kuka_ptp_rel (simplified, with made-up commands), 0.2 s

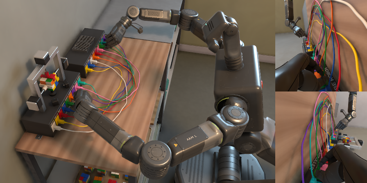R joints 108 49 -81 66 131 -54 -118, 738 -258 48, 76 19 -62, -24 97 0, 0, tips 15 37 124, 16 60 126, 7 45 63, -10 43 56, -22 42 51. L joints 112 47 -89 75 128 -42 -109, 736 193 46, 78 -16 -61, 21 98 1, 0, tips 18 -43 122, 16 -60 126, 7 -44 63, -10 -42 57, -22 -41 51. Torso joints 93. Base. Camera 284 922 930, 16 -69 -70, -97 -23 0

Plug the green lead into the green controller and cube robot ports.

R: PTP_REL {A1 1.60, A2 0.92, A3 -2.34, A4 3.76, A5 -3.28, A6 3.79, A7 7.23}
R: GRIP(0.9)
R: SET_thumb({thumb_x -0.5, thumb_y -2.6, thumb_z 0.5})
R: SET_index({index_x -0.8, index_y 4.7, index_z 0.5})
R: SET_ring({ring_x 0.1, ring_y -1.2, ring_z 0.1})
L: PTP_REL {A1 2.31, A2 0.20, A3 -3.17, A4 2.92, A5 -4.14, A6 3.62, A7 8.19}
L: GRIP(8.3)
L: SET_thumb({thumb_x -1.2, thumb_y 14.0, thumb_z 2.9})
L: SET_index({index_x -2.6, index_y -14.4, index_z 2.9})
L: SET_middle({middle_x 0.0, middle_y 0.7, middle_z 5.5})
L: SET_ring({ring_x 0.0, ring_y 0.6, ring_z 2.1})
L: SET_little({little_x 0.0, little_y 0.6, little_z 4.3})
SET_base({forward 0.6, left 0.0, turn_left 0.01})
